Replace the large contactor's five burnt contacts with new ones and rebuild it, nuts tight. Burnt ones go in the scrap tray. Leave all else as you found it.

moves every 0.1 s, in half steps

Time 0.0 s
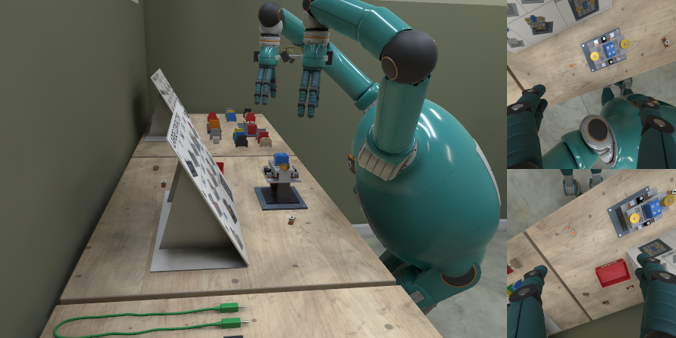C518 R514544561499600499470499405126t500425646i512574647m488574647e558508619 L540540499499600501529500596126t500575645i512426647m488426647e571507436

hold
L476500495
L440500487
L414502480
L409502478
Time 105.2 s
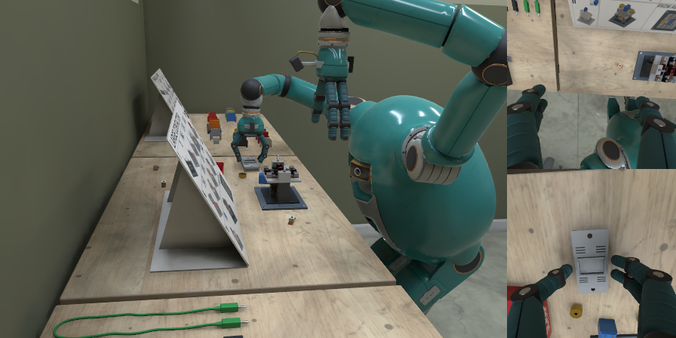C518 R502600585500600500599500513058t500462645i512537646m488537646e534547653 L540540451499600500486500599126t500575645i512426647m488426647e607506427

hold
hold
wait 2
Rt500495502i500505502m500505502
Rt500484503i500516503m500516503
Rt500474502i500525502m500523502
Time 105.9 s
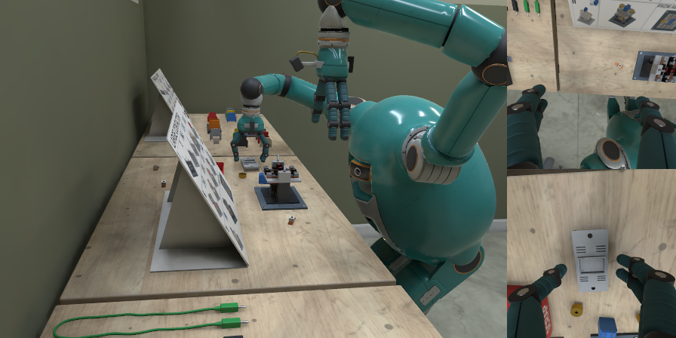C518 R502600585500600500599500513081t500450648i512549649m488548649e534546652 L540540451499600500486500599126t500575645i512426647m488426647e607506427

Rt500471499i500525500m500529499
Ri500521497
Rt500489497
hold
hold
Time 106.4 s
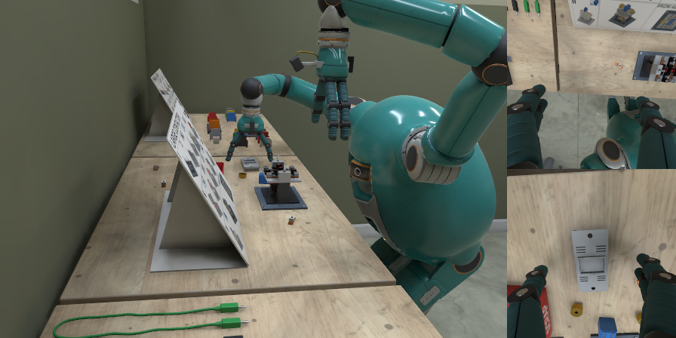C518 R502600585500600500599500513126t500426646i512573647m488573647e534546652 L540540451499600500486500599126t500575645i512426647m488426647e607506427

R507492480497504498500t500504500i500496500m500497500
R513484460494506498500t500513500i500488500m500489499e486492485
R515480451493508500500i500488500e484488481
R515480454491510498500t500510500i500489500m500490499
R515482454491510498500t500507500i500489500m500489500
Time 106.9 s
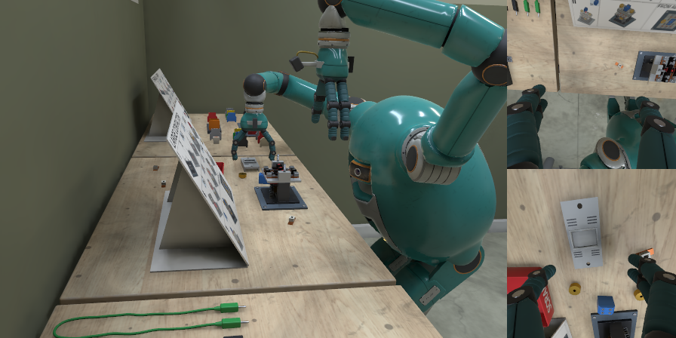C518 R505596574501600494600500506104t500439646i512560647m488561647e531545648 L540540451499600500486500599126t500575645i512426647m488426647e607506427

R515482454491508498500t500505500i500489500m500488500
R516482452491508498500t500505500i500489500m500488500
R515482454492510497500t500506499i500489499m500489499
R515482454492510497500t500507499i500489494m500488494
R515480454491508498500t500508500i500488490m500488490
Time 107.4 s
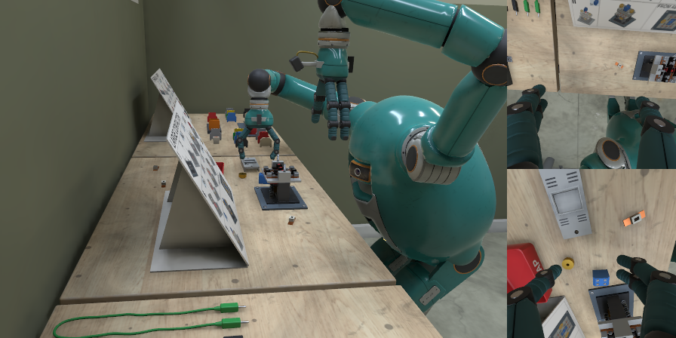C518 R509591561502599486600498498076t500448645i512542644m488542644e526544642 L540540451499600500486500599126t500575645i512426647m488426647e607506427

R515482454491508498500t500508499i500487485m500487485e488486476
R515482454491508498500t500509496i500489489m500489489
R515482454492510497500t500509492i500490493m500489493
R516482452491510496500t500509490i500490498m500490498
R515482451491508496500t500512487i500488499m500488499
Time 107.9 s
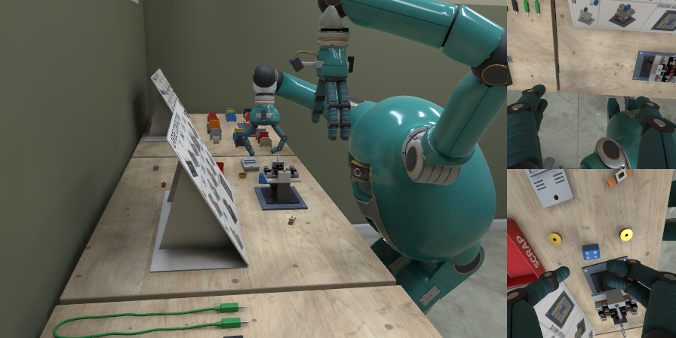C518 R514586548503598478599495490045t500462637i512525631m488525631e522541635 L540540451499600500486500599126t500575645i512426647m488426647e607506427

R515482454491508498500t500511491i500494500m500495500
R515482454491508498500t500509495i500495500m500495500
R515480454492508497500t500506499i500497500m500497500
R515480454492510497500t500505500i500497500
R515482454491510496500t500508500m500498500e492488471
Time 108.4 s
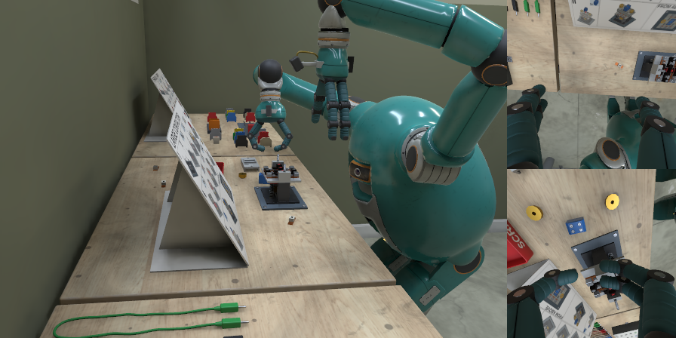C518 R518580535503596471598491482026t500475630i512518631m488518631e519539627 L540540451499600500486500599126t500575645i512426647m488426647e607506427

R515482454491508496500e493486472
R515482454492508497500t500505500
R513488457492508497500t500500499i500499500m500499500
R511492463492506497500t500501498i500497499m500497499
R511494468494506498500t500500499i500499499m500499499
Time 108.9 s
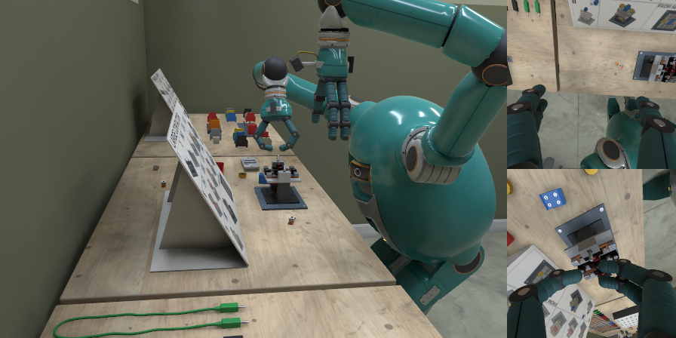C518 R521577524505593464596486476019t500480629i512516630m488516630e517537619 L540540451499600500486500599126t500575645i512426647m488426647e607506427

R510496470495504496500t500504499i500497499m500497499
R507502480497502498500t500502501i500501500m500501500
R502510491
R501512498m500502501
R500512500
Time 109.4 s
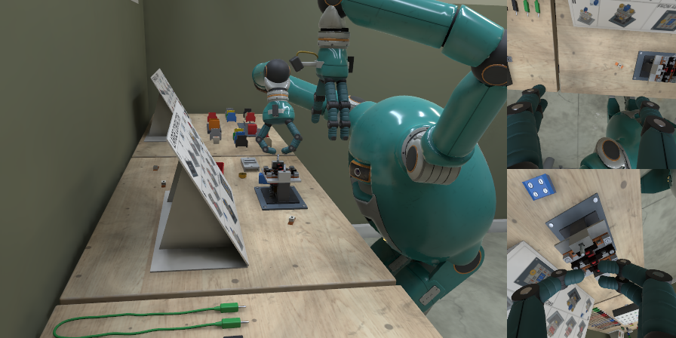C518 R523578520505593463596485475017t500482629i512516630m488516630e515538616 L540540451499600500486500599126t500575645i512426647m488426647e607506427

R500508500
hold
hold
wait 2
R500514500
R500528500500502500500e498508509
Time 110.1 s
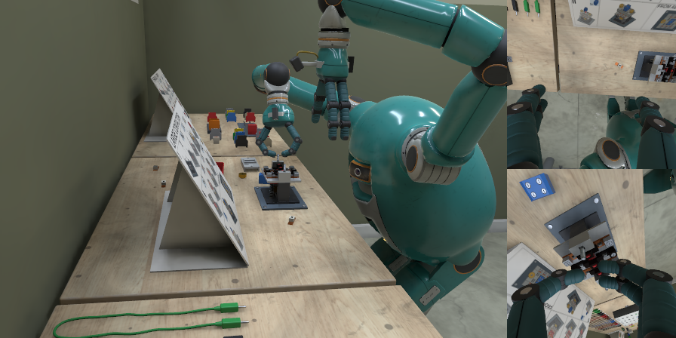C518 R523581520505593463596485475017t500482629i512516630m488517631e515539616 L540540451499600500486500599126t500575645i512426647m488426647e607506427

R499532502e498510509
R499528502e498510506
R500522500
R500514500
R500508500
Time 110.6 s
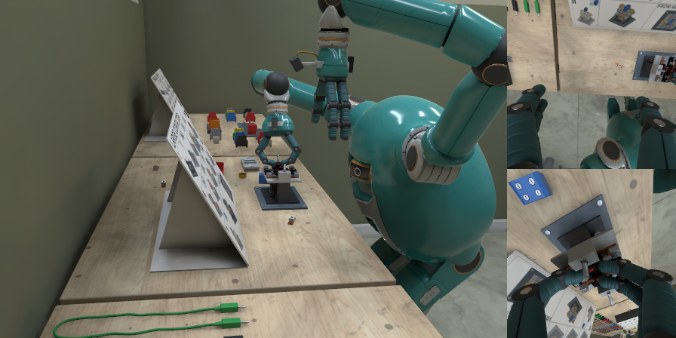C518 R522587520505593463595485474017t500482629i512516630m488517631e515541617 L540540451499600500486500599126t500575645i512426647m488426647e607506427

hold
hold
hold
Rt500505500i500496500m500495500
hold
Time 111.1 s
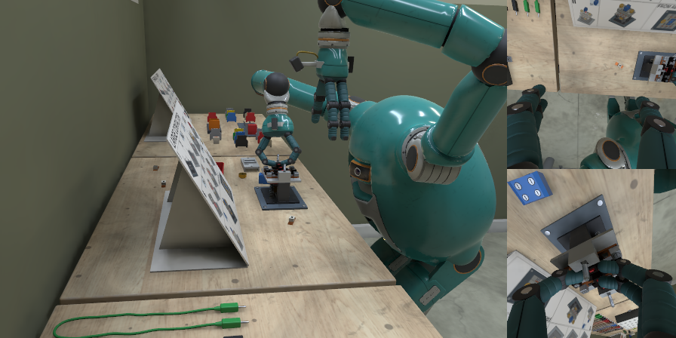C518 R522587520505593463595485474014t500484630i512515630m488515631e515541617 L540540451499600500486500599126t500575645i512426647m488426647e607506427

Rt500505500i500496500m500495500
Rt500504500i500495500m500495500
Rt500498500i500501500m500495500
Rm500495500
Rm500495500
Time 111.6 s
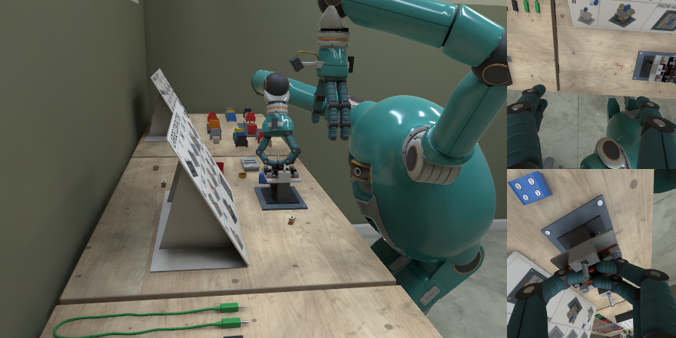C518 R522587520505593463595485474009t500485630i512514631m488508631e515541617 L540540451499600500486500599126t500575645i512426647m488426647e607506427

Rt500502499i500499499m500500499
Rt500503499i500497499m500500499
hold
hold
Rt500502499
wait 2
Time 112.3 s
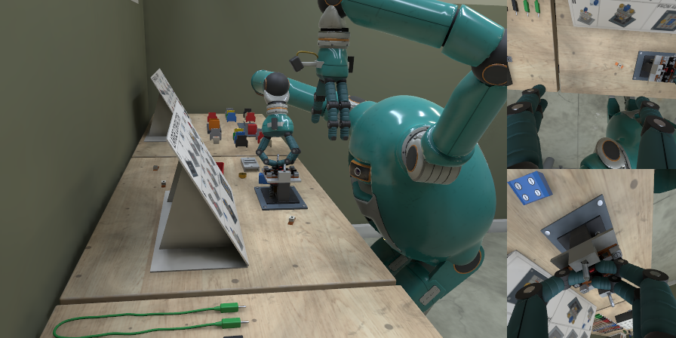C518 R522587520505593463595485474007t500486629i512513630m488507630e515541617 L540540451499600500486500599126t500575645i512426647m488426647e607506427

R500496500
R500492500
R500486500
R500482500
R500478500
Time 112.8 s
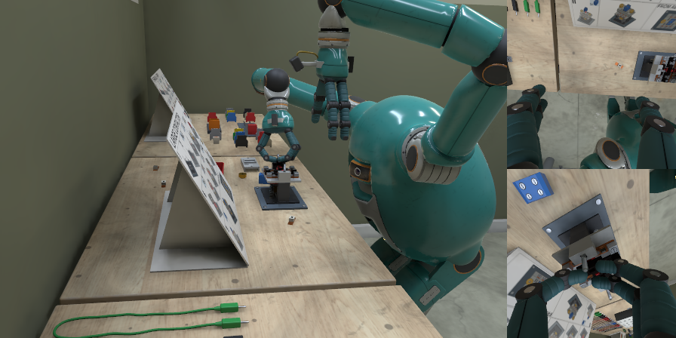C518 R522584520505593463595485474007t500486629i512513630m488507630e515540616 L540540451499600500486500599126t500575645i512426647m488426647e607506427

R500472500
R500476500
hold
hold
hold
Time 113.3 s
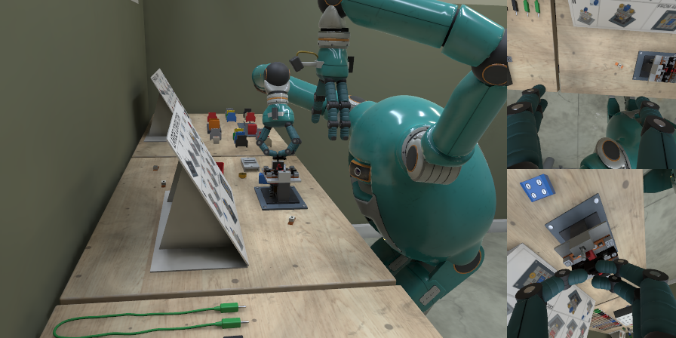C518 R522580520505593463595485474007t500486629i512513630m488507630e515538616 L540540451499600500486500599126t500575645i512426647m488426647e607506427

R491474506500510500500
R477452510503520500500
R447460523504532498500e513474512
R421484535504538498500e511488521
R407496543506542499500e511494526
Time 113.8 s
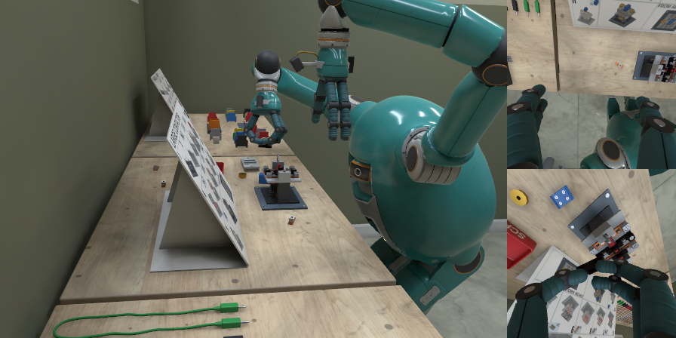C518 R509573526497594465586484451007t500486629i512513630m488507630e518534619 L540540451499600500486500599126t500575645i512426647m488426647e607506427

R406500542506544499500e507498518
R407506543503544500500e506504519
R407516543502542501500e504508518
R410526540499542502500e501514516
R413536539499544502500e497518510
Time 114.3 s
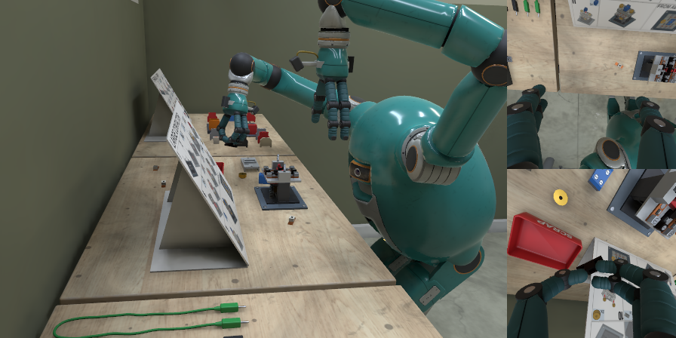C518 R484577538484594470559485421007t500486629i512513630m488507630e519536624 L540540451499600500486500599126t500575645i512426647m488426647e607506427

R418548538499544502500e499516512
R423556535498542503500
R429558531498540503500
R435558529496538502500
R454548521496528502500
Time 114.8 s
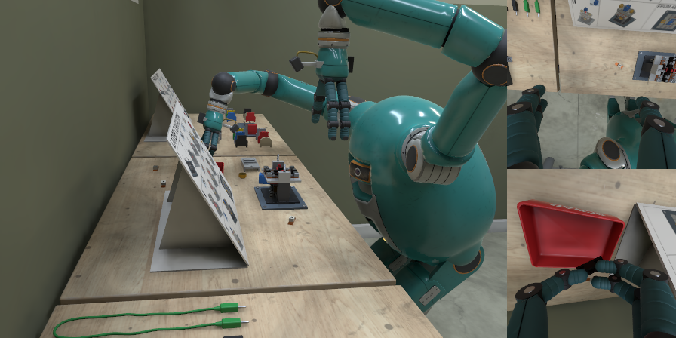C518 R464592547473593476526483405007t500486629i512513630m488507630e518542626 L540540451499600500486500599126t500575645i512426647m488426647e607506427

R476534512498516503500
R492518504
R497506500
hold
hold
hold
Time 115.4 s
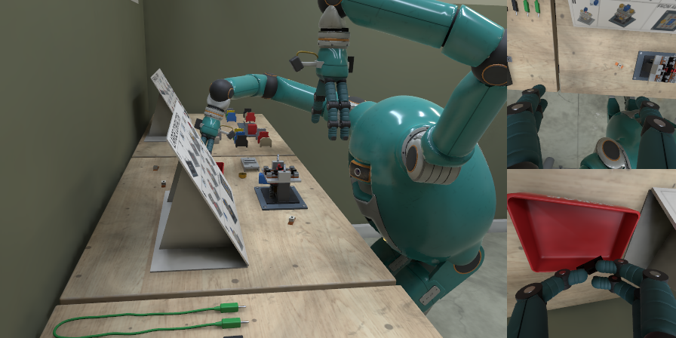C518 R462595548471593476522482404007t500486629i512513630m488507630e517544626 L540540451499600500486500599126t500575645i512426647m488426647e607506427

R502512501
R502526501
R500534503500502500500
R500534503
R502534501
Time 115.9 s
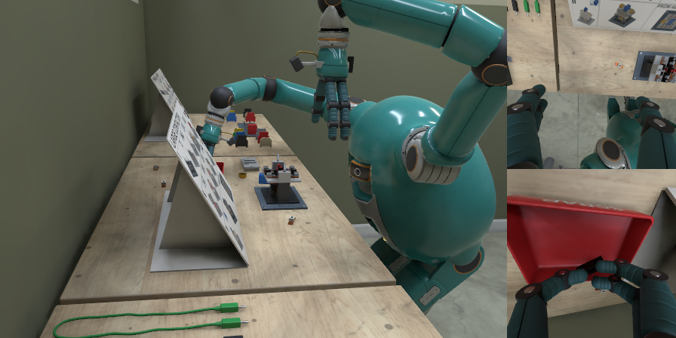C518 R462601548471593476521482404007t500486629i512513630m488507630e517547627 L540540451499600500486500599126t500575645i512426647m488426647e607506427

R500530503
R502520501e502502504
hold
hold
hold
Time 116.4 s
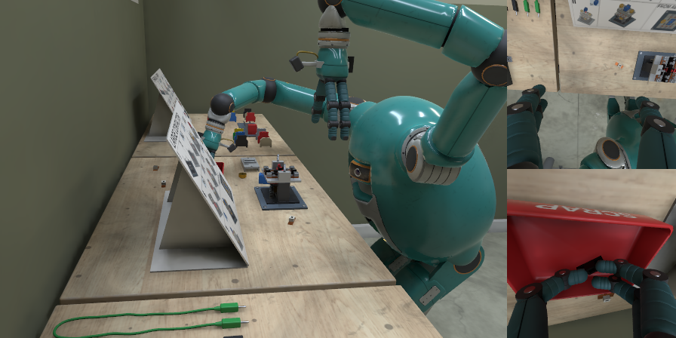C518 R462606549471593476522482404007t500486629i512513630m488507630e517548627 L540540451499600500486500599126t500575645i512426647m488426647e607506427

Rt500501500
R500500500500498500500i500499500
R500498500t500499500i500501500m500501500
R500494500500502500500t500498500i500502500m500503500
R500478500t500496500i500504500m500504500
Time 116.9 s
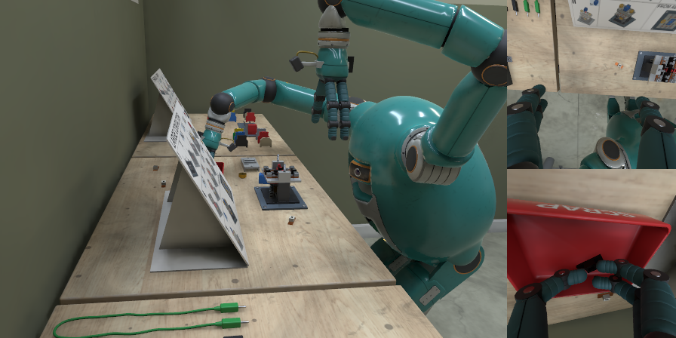C518 R462605549471593477521482404009t500485630i512514631m488508630e517548627 L540540451499600500486500599126t500575645i512426647m488426647e607506427

R500462500500504497500t500496500i500504500m500508500
R507446498500516493500i500502500m500507501
R518436493501534488500t500499500m500506501
R536426485502552484500e501448466
R553420480503566482500
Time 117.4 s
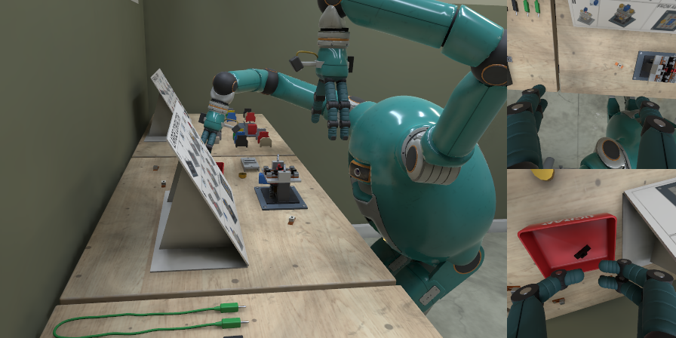C518 R468588547474595485490482402018t500482630i512517631m488516631e517540623 L540540451499600500486500599126t500575645i512426647m488426647e607506427

R566422472505574484500
R574432466505576486500
R581448456506576489500e505448431
R585466447507576490500e506452422
R588484441509578494500e508460413
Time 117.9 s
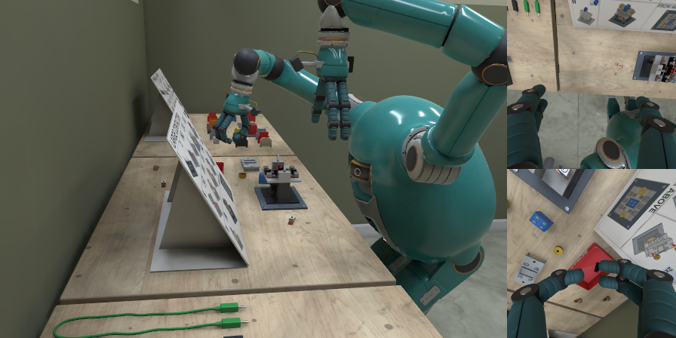C518 R490574536482598506428491431018t500482630i512517631m488517631e518526607 L540540451499600500486500599126t500575645i512426647m488426647e607506427

R587496438511578498500e512466408
R587500435512576501500e515472404
R587500435512576504500e522474401
R588502436514576508500e530478397
R586504437514574511500e536482399
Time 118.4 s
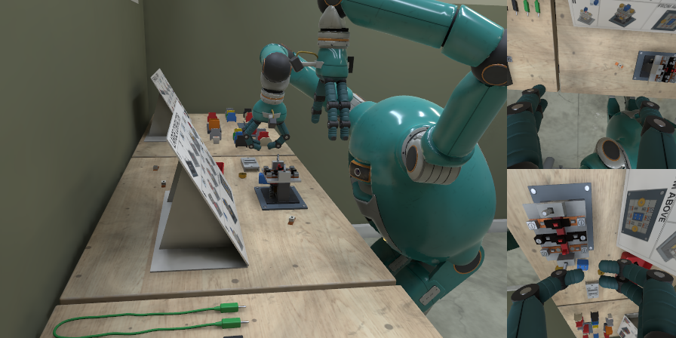C518 R514574519491596528400492494018t500482630i512517631m488517631e523518580 L540540451499600500486500599126t500575645i512426647m488426647e607506427

R576508442513566512500
R562514454510554513500
R535522474507532508500
R512522491
R500516500500502500500
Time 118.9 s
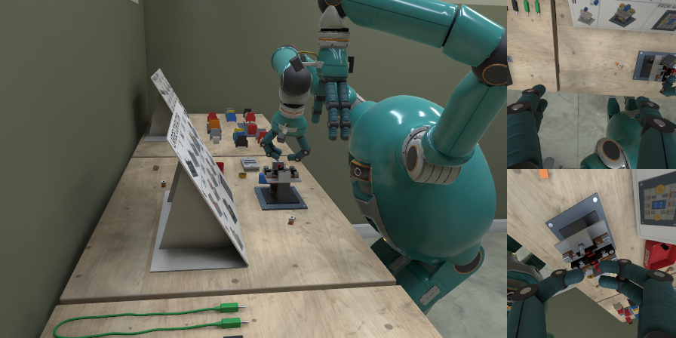C518 R525579511495593537405485525018t500482630i512517631m488517631e529518564 L540540451499600500486500599126t500575645i512426647m488426647e607506427

hold
hold
hold
hold
R501514498
R504530498
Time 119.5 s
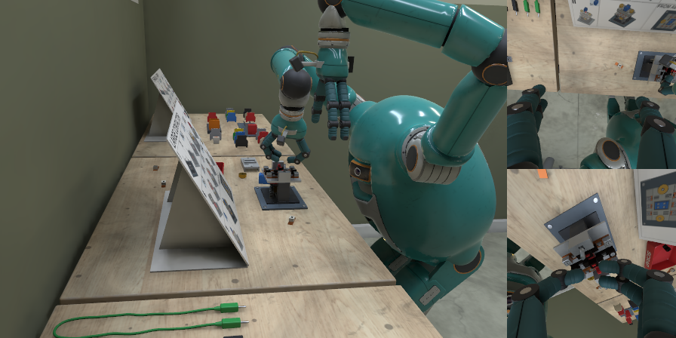C518 R525581511495593537405485526018t500482630i512517631m488517631e529519564 L540540451499600500486500599126t500575645i512426647m488426647e607506427

R504534498498502499500
R501528498
R500522500500500500500
R500516500
R500508500
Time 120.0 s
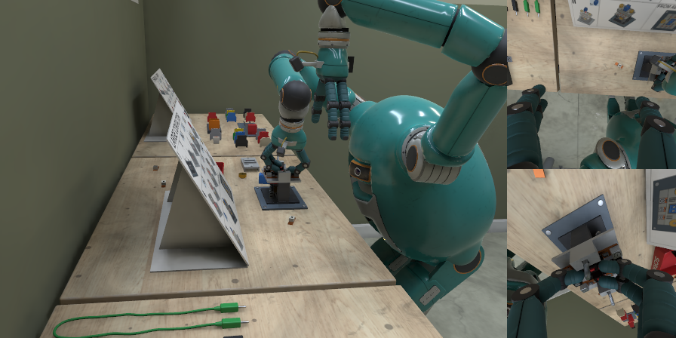C518 R525587510495593537405485526018t500482630i512517631m488517631e527522563 L540540451499600500486500599126t500575645i512426647m488426647e607506427

hold
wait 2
Rt500506500i500495500m500495500
hold
Rt500506500i500495500m500495500
Rt500504500i500495500m500495500
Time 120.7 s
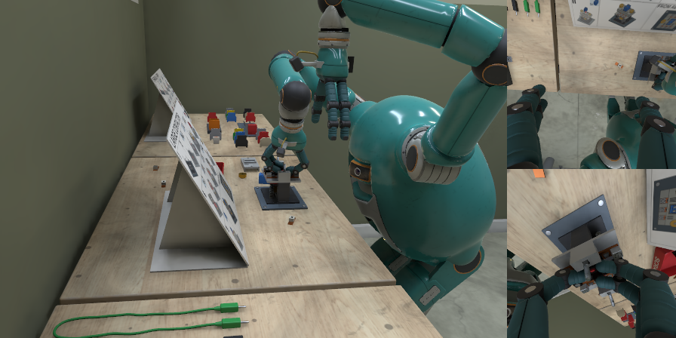C518 R525587510495593536405485526009t500486630i512514631m488512631e527522563 L540540451499600500486500599126t500575645i512426647m488426647e607506427

Rt500498500i500500499m500495500
Rt500498499i500500499m500495500
Rm500495500
Rt500502498i500498499m500500499
Rt500503499i500497499m500500499
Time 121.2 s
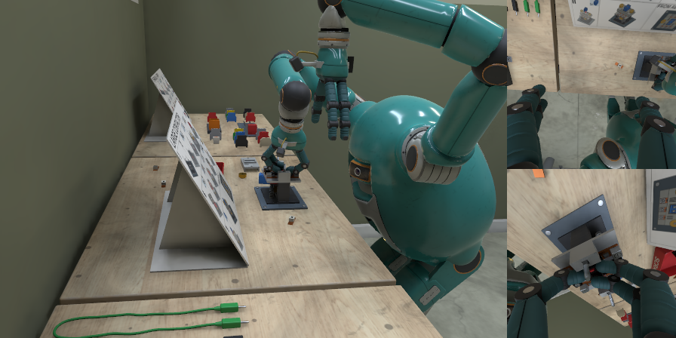C518 R525587510495593537405485526008t500485629i512514630m488506631e527522563 L540540451499600500486500599126t500575645i512426647m488426647e607506427

hold
hold
hold
R500498500
R500492500t500502499
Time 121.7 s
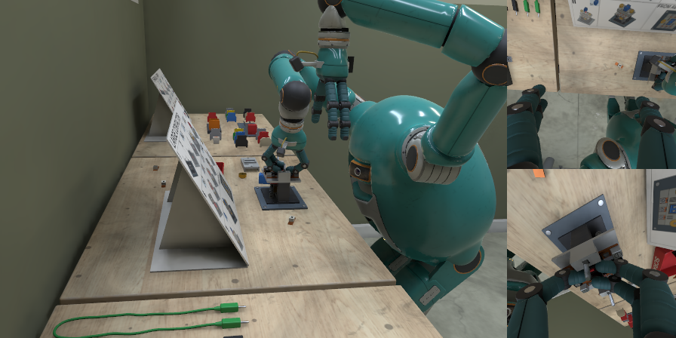C518 R525587511495593537405485526007t500486630i512513631m488507630e527522563 L540540451499600500486500599126t500575645i512426647m488426647e607506427

R500486500
R500482500
R500478500e510486500
R500472500
R500476500
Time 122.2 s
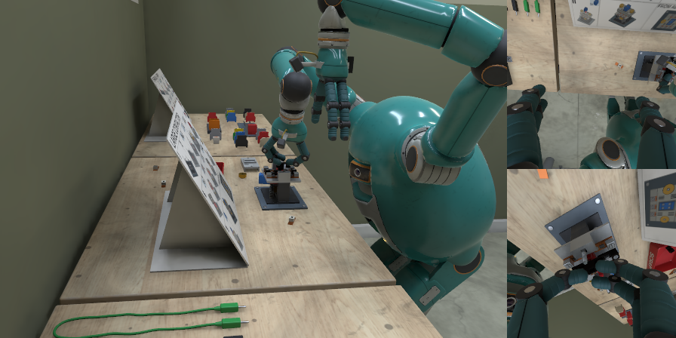C518 R525581510495593536405485526007t500486630i512513631m488507630e529519564 L540540451499600500486500599126t500575645i512426647m488426647e606506427

R500488500
hold
hold
hold
R494482518499508502500
R486466542497518500500
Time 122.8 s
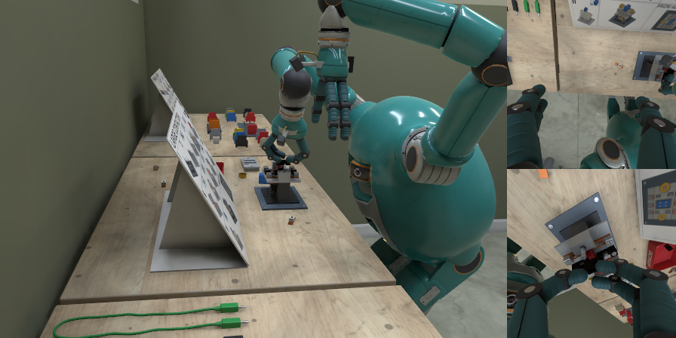C518 R525579512496593536405485528007t500486630i512513631m488507630e529518565 L540540451499600500486500599126t500575645i512426647m488426647e607506427

R476466572494530501500
R467478593494538501500e481480601
R454486601496542499500e483486605
R443490595496544499500
R430496585498544499500
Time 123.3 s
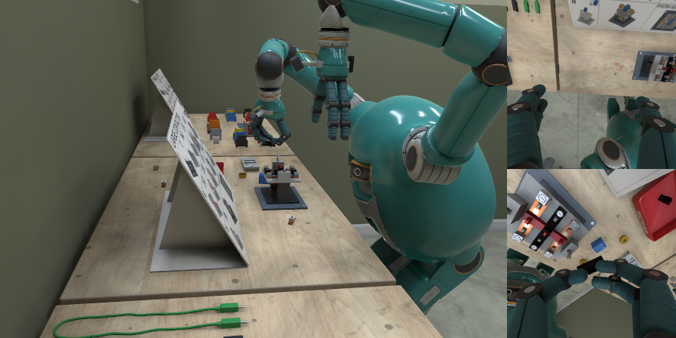C518 R515573535507595531421487559007t500486630i512513631m488507630e525514590 L540540451499600500486500599126t500575645i512426647m488426647e607506427

R422504576501542498500
R414516563501542498500
R410530552501542498500
R410548540504542498500e479540501
R411560528504542498500e476544482
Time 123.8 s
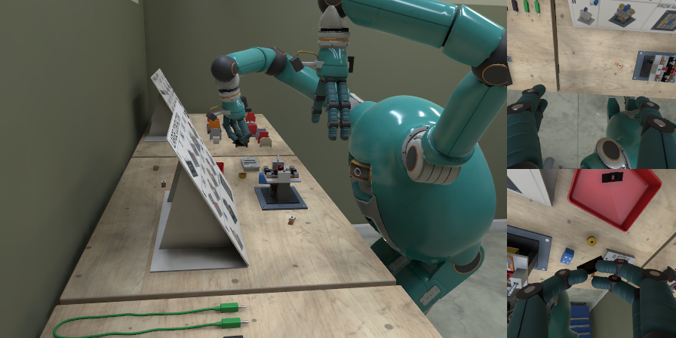C518 R492579551521594526450488586007t500486630i512513631m488507630e519522600 L540540451499600500486500599126t500575645i512426647m488426647e607506427

R417566517504540498500
R426566512506536499500t500503499i500497499
R448556509506526499500m500499500
R469540504503516500500t500503498i500496498
R487520500i500496498
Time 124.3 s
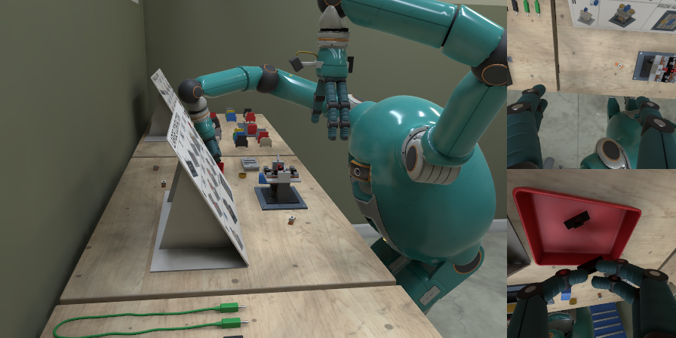C518 R476594555531593522476485596006t500487630i512514631m488507630e514536592 L540540451499600500486500599126t500575645i512426647m488426647e607506427

R497506500t500502499
hold
hold
hold
R500520497
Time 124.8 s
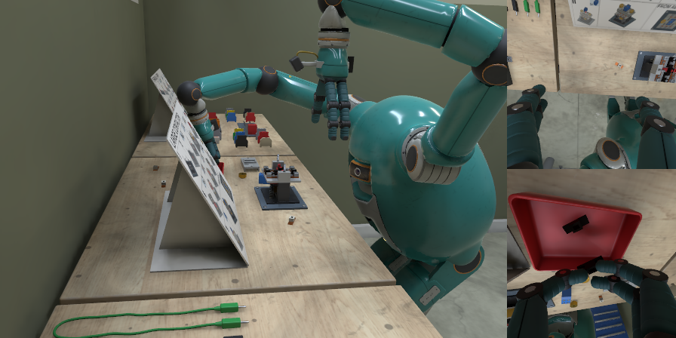C518 R475595555530593522477485596006t500487630i512514631m488506630e513536592 L540540451499600500486500599126t500575645i512426647m488426647e607506427

R500540497500502500500
R501550498
R500544500
R500528500
hold
